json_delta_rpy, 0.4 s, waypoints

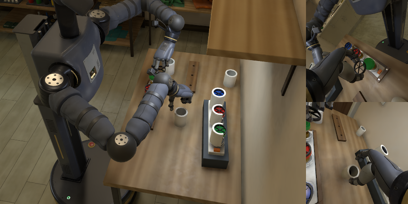R 491 6 114, 1 1 -100, 66 75 2, 68, tips 14 5 124, 24 88 125, 7 88 125, -10 40 66, -21 39 60. L 371 187 147, 0 -2 -100, 36 93 -2, 45, tips 14 -14 124, 24 -74 125, 6 -74 125, -10 -42 56, -22 -41 51. Base. Camera 572 -934 1075, -14 69 -71, 98 21 0

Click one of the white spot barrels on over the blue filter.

{"right": {"position": {"x": 12.1, "y": -6.4, "z": -2.1}, "rotation": {"roll": 0.0, "pitch": 0.0, "yaw": 1.0}, "thumb": {"thumb_x": 0.1, "thumb_y": 0.0, "thumb_z": 0.0}, "index": {"index_x": 0.0, "index_y": 0.2, "index_z": 0.0}, "middle": {"middle_x": 0.0, "middle_y": 0.2, "middle_z": 0.0}, "ring": {"ring_x": -0.1, "ring_y": 0.1, "ring_z": -0.5}, "little": {"little_x": 0.3, "little_y": -0.1, "little_z": 0.0}}, "left": {"position": {"x": -27.2, "y": 0.2, "z": 8.9}, "rotation": {"roll": -0.1, "pitch": 0.5, "yaw": -5.4}, "grip": 0.31, "thumb": {"thumb_x": 2.0, "thumb_y": -15.1, "thumb_z": -1.9}, "index": {"index_x": -1.0, "index_y": 7.4, "index_z": -1.2}, "middle": {"middle_x": 0.0, "middle_y": 6.4, "middle_z": -1.5}, "ring": {"ring_x": -0.5, "ring_y": 0.5, "ring_z": 0.6}, "little": {"little_x": 0.4, "little_y": 0.0, "little_z": 0.0}}, "base": {"forward": -0.1, "left": 0.0, "turn_left": 0.0}}
